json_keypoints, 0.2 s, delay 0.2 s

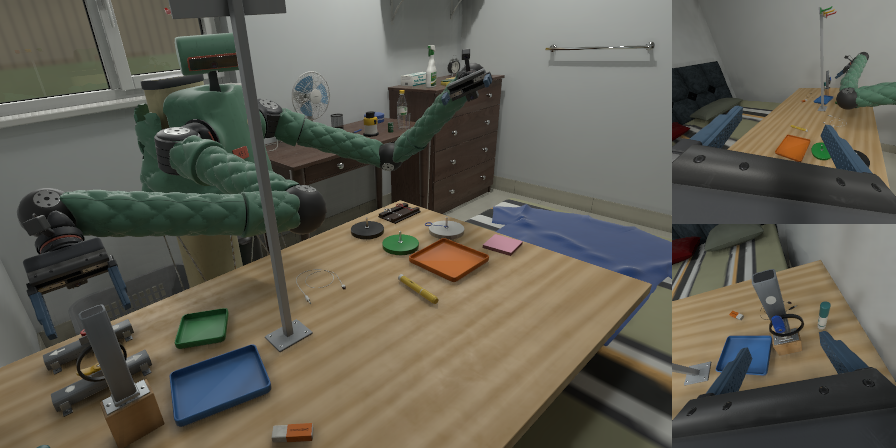R 477 -880 184, 71 -37 -60, -47 -88 0, 95. L 892 66 369, 6 -100 -7, -92 -2 -39, 110. Base. Camera 1073 -1186 555, -40 81 -42, 91 41 -8
{"right": {"points": [391.5, -834.9, 255.2, 503.5, -829.1, 183.6, 449.7, -930.7, 183.5]}, "left": {"points": [885.0, 185.3, 377.6, 831.9, 64.2, 343.8, 951.6, 67.3, 394.3]}, "base": [0.0, 0.0, 0.000]}

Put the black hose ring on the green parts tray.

{"right": {"points": [396.2, -839.7, 250.6, 506.7, -830.8, 177.0, 454.9, -933.5, 176.7]}, "left": {"points": [884.7, 186.3, 377.6, 831.6, 65.2, 343.9, 951.3, 68.4, 394.5]}, "base": [0.0, -0.1, 0.000]}
